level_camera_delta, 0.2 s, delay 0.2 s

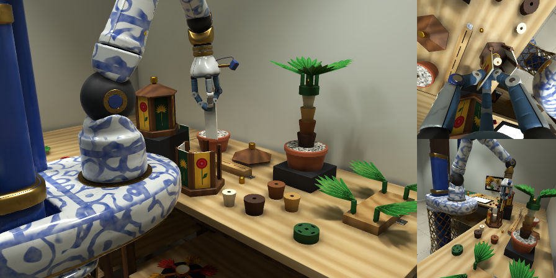R -3 244 1152, 9 99 -6, -75 3 -66, 0, tips 0 -10 146, 5 4 146, -6 4 146. Base. Camera 1247, -1 29 96, 100 2 0

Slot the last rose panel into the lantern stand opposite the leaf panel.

R501511500502500496508t500516491i481488486m518488487 B500500500
